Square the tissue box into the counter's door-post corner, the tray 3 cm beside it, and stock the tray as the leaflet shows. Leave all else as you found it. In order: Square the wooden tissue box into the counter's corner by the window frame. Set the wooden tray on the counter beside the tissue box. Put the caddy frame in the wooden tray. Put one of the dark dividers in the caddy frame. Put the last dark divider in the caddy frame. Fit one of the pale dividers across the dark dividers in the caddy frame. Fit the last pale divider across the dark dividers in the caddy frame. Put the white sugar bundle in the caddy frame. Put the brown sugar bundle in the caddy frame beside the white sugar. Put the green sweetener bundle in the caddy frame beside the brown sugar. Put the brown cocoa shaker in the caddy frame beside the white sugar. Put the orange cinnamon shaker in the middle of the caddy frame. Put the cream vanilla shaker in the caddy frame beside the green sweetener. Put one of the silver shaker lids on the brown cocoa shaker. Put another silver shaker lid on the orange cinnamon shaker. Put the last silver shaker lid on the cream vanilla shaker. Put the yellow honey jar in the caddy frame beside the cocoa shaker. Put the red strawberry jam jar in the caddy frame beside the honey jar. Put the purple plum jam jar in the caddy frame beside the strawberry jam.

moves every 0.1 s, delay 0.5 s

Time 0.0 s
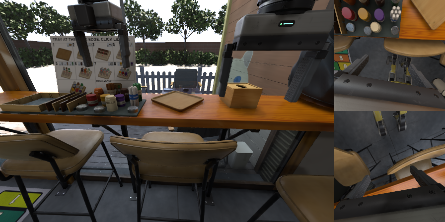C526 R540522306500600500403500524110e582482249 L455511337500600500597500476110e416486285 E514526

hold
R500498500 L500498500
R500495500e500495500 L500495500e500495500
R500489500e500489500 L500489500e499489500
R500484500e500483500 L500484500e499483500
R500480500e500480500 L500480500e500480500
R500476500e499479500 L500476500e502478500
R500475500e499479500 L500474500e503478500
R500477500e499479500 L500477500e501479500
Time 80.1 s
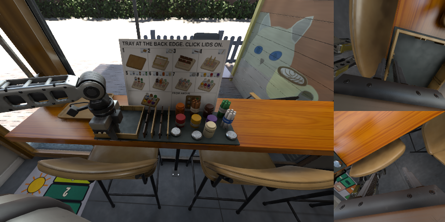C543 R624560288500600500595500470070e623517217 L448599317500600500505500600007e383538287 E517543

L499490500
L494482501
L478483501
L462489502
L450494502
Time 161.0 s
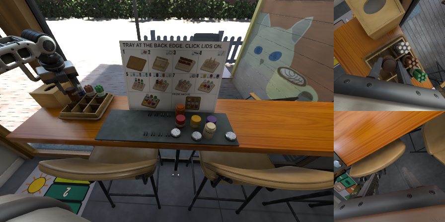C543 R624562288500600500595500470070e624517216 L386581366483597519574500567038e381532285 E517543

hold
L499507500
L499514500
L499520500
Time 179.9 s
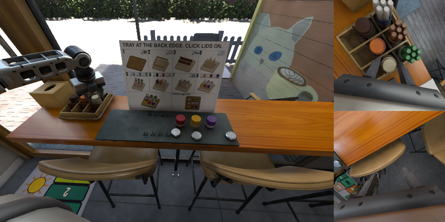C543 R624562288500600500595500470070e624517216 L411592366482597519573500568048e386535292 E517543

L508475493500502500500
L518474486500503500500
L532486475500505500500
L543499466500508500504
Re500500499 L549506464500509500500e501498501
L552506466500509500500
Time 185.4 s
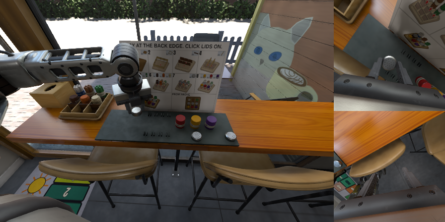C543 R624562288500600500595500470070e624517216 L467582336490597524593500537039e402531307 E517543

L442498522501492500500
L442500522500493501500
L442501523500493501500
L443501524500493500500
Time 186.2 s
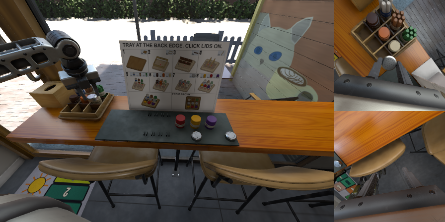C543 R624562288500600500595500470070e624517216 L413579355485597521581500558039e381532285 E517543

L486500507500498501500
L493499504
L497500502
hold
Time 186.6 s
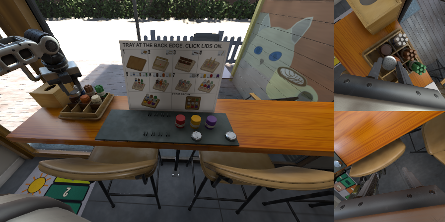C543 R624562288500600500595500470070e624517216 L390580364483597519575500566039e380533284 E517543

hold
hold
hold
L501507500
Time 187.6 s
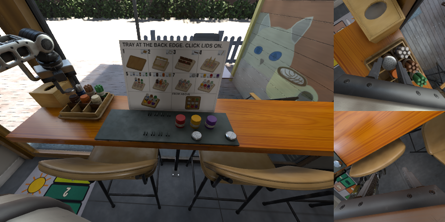C543 R624561288500600500595500470070e623516216 L384581367482597519574500568039e381532286 E517543

L500513500
L500514500
L500515500499500499500
hold
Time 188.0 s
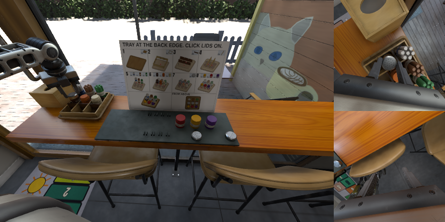C543 R624561288500600500595500470070e623516216 L384586367482597519574500568039e381533286 E517543

hold
L499511500
L499507500
L500504500
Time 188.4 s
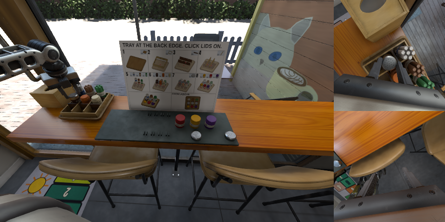C543 R624562288499600500595501470070e623516217 L384587368482596520573500568039e381533286 E517543

L500501500
L500499500
L500498500
hold
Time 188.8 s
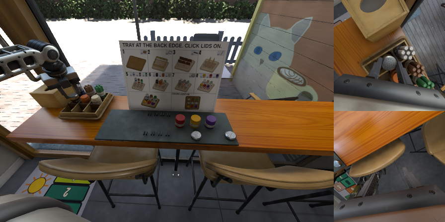C543 R624562288499600500595501470070e623516217 L384587367482596520573499568039e381533286 E517543

hold
hold
hold
hold
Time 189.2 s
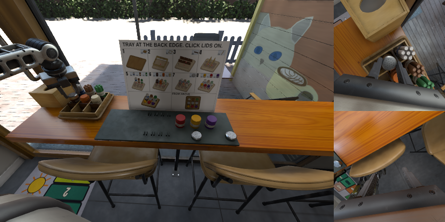C543 R624561288500600500595500470070e623516216 L384586367483597519573500568039e381533285 E517543

L500497500
L500495500
L500495500
L500497500
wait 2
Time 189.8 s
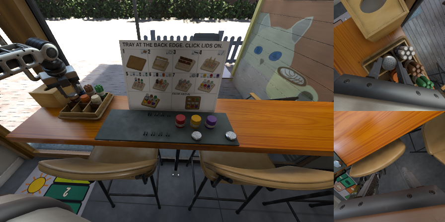C543 R624561288500600500595500470070e623516216 L384586367483597519573500568039e381533285 E517543

hold
hold
hold
L500503500
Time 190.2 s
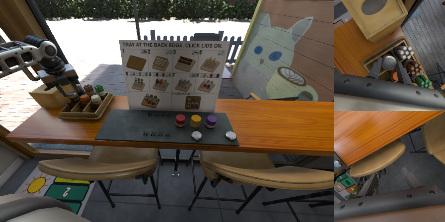C543 R624561288500600500595500470070e623516216 L384584367483597519573500568039e381533285 E517543

L500506500
L500506500
L500503499500500500511
L500501499
L500499500
L500491500
L503482499
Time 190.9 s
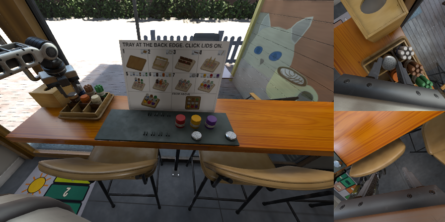C543 R624561288500600500595500470070e623516216 L384586367483597519573500568039e381533285 E517543

L518481493
L534486486
L547494481
L554501478499500500503
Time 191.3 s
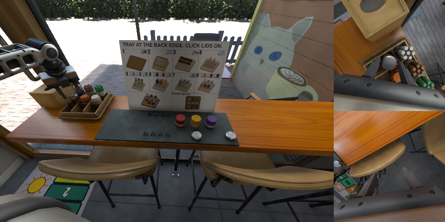C543 R624561288500600500595500470070e623516216 L384586367483597519573500568050e381533285 E517543

L556505476499500500500
L557505476e507498509
Re501503500 L558505477e509497514
L559505478e513498519
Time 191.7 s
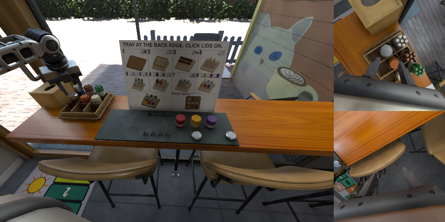C543 R624561288500600500595500470070e623516216 L394579363482596520573500568050e381532284 E517543

L559505478e518501524
L558505479e523500527
L558504480e527499529
L559503481
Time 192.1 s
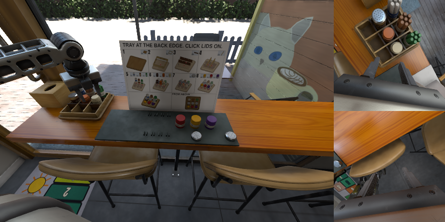C543 R624562288500600500595500470070e623517216 L419581353482596519573500568053e382533286 E517543

L559503482
L559503482
L559503483e549499528
L559503483
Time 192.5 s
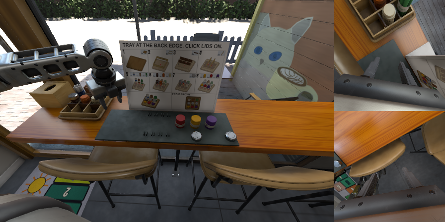C543 R624562288500600500595500470070e624517216 L444583344482596519573500568053e389532296 E517543

L559503483
L559503482
L559503482
L559503483e558499507
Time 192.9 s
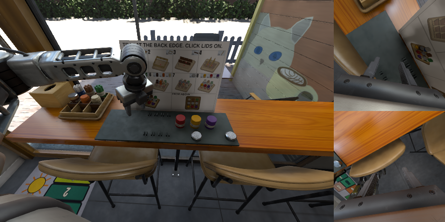C543 R624562288500600500595500470070e624517216 L469584336482597519573500568053e406532310 E517543

L558503483
L554502484
L543502487
L531501491
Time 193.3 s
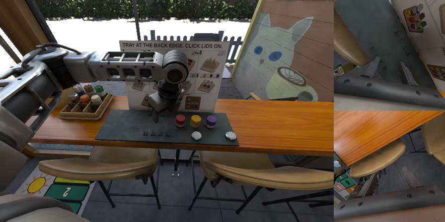C543 R624562288500600500595500470070e624517216 L495585328482597519573501568053e430533319 E517543

L519501495
L510501498
L504500499
hold
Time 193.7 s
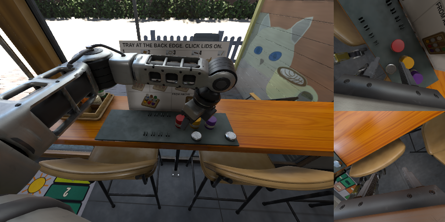C543 R624562288500600500595500470070e624517216 L519586321482596519573501568053e455534320 E517543

hold
hold
hold
L499508500
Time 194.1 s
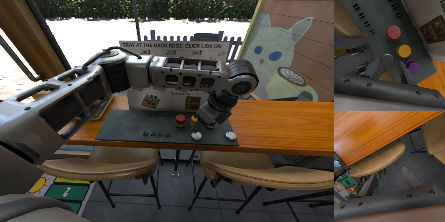C543 R624562288500600500595500470070e624517216 L526587319482597519573500568053e464534318 E517543

L498518499
L498525499
L499527500
L500523500e501510499
L500517500e501506499
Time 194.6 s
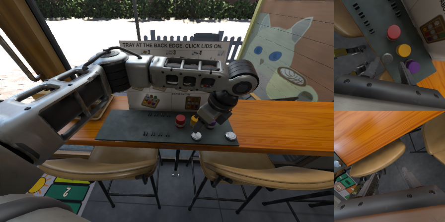C543 R624562288500600500595500470070e624517216 L527587319482597519573500568053e465534318 E517543

L500510500e499502500
L500506500500500500460e499502500
L500502500500500500460
L500500500500500500461
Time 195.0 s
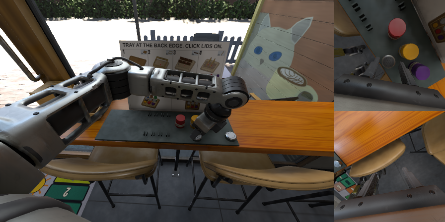C543 R624562288500600500595500470070e624517216 L526597319482597519573500568053e464539317 E517543

hold
hold
hold
L500498500
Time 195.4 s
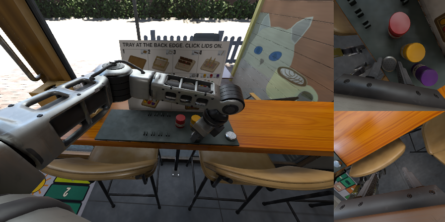C543 R624562288500600500595500470070e624517216 L526601319482597519573500568039e464541317 E517543

L500490500
L499480500
L495469502
L487464504
Re500500499 L469472509e468479507
L452484515e451476507
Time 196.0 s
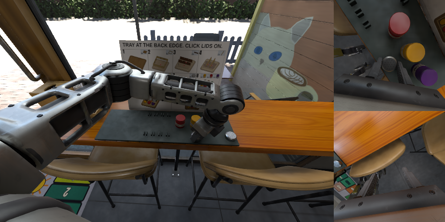C543 R624562288500600500595500470070e624517216 L526601319482597519573500568040e464541317 E517543

L443492517e442485504
L442495517e442492499
L442496517
L442495518
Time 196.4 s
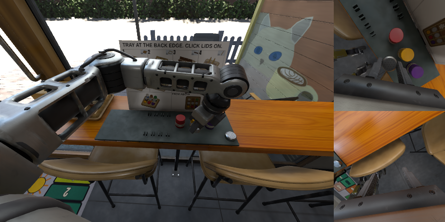C543 R624562288499600500595500470070e623517216 L522587320483597519574500568040e461535318 E517543

L442495518
L442495517
L442495517
L443495518e453497473
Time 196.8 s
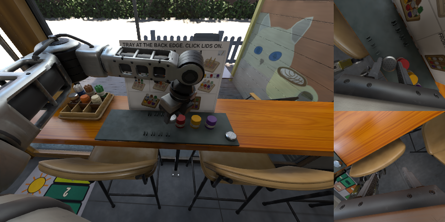C543 R624562288499600500595500470070e624517216 L498584327483597519573500568040e438528320 E517543

L443496518
L443496519
L443496520
L443497521
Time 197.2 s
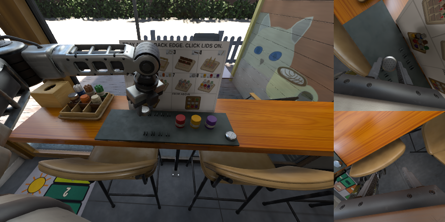C543 R624561288499600500595501470070e624517216 L472582334483597519573500568040e414528313 E517543

L444498523
L445499525
L445500526
L446501527
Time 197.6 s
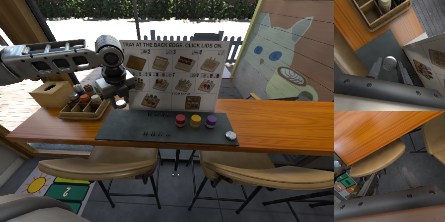C543 R624561288499600500595501470070e624517216 L448580343483597519573500568040e395529301 E517543

L450501526
L455501524
L466500519
L478500513
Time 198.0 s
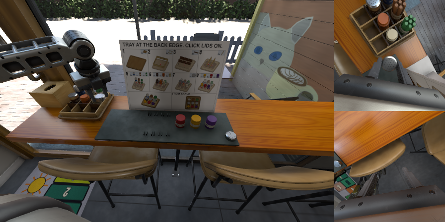C543 R624561288499600500595501470070e624517216 L426579351483597519573500568040e385530290 E517543

L489500507
L494500504
hold
hold
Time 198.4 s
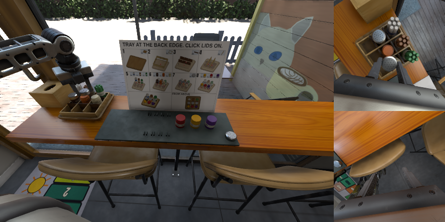C543 R624561288500600500595500470070e624517216 L402579363483597518573500568040e383531287 E517543

hold
hold
hold
L500507500
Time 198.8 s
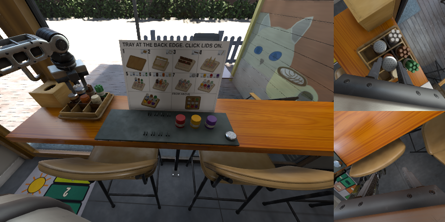C543 R624561288500600500595500470070e624517216 L397580366482597519573500568040e383532288 E517543

L500514501
L499515500
L499513500
L499511500e499499499
L500510500e499499500
L500509500e499500500
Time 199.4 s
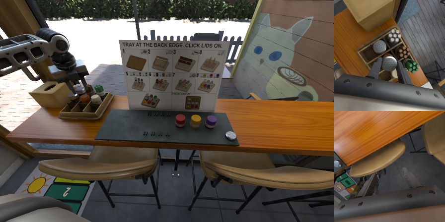C543 R624561288500600500595500470070e624517216 L397580366482597519573500568040e383532288 E517543

L500509500
L500508500
L500509500
hold
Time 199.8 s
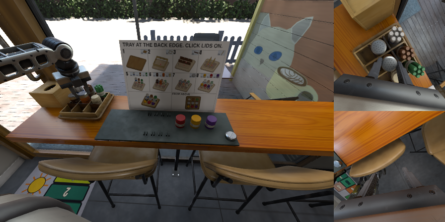C543 R624561288500600500595500470070e624517216 L397586366482597519573500568040e383533288 E517543

L500508500
L500505500
L500501500
L500497500
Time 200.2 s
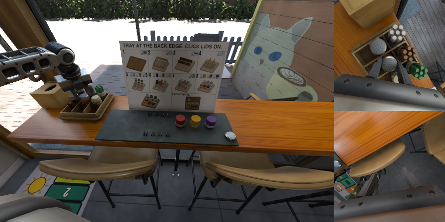C543 R624562288499600500595501470070e623517217 L397589367482596520573500568040e383533288 E517543

L500494500
L500493500
L500495500
hold
hold
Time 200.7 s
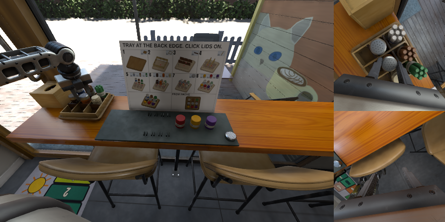C543 R624562288500600500595500470070e624517216 L397589366482597519573500568040e383533288 E517543

hold
hold
hold
L500503500
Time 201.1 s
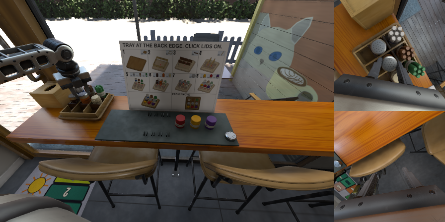C543 R624562288500600500595500470070e624517216 L397587366482597519573500568040e383533288 E517543

L500506500
L500506500
L500504500500500500510
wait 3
L500498500
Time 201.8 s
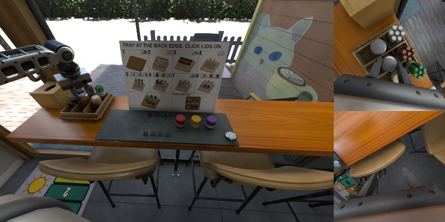C543 R624562288500600500595500470070e624517216 L397588366482597519573500568040e383533288 E517543

L500489500
L502480499
L514478492500503500500
L529481485500506500500
L543491478500508500500
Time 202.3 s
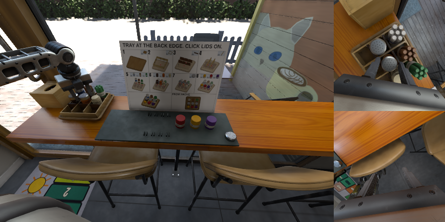C543 R624562288500600500595500470070e624517216 L397589366482597519573500568050e383533288 E517543

L552501473500510500503
Re500501500 L556506471500512500500e502498503
L558506472500512499500
L560506475499511499500
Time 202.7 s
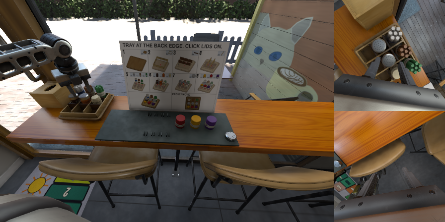C543 R624562288500600500595500470070e624517216 L398583366482597519574500568050e383532287 E517543

L561506477499511500500
L563505480499512500500
L563503483500512500500e529497531
L563503485500511499500e535495532
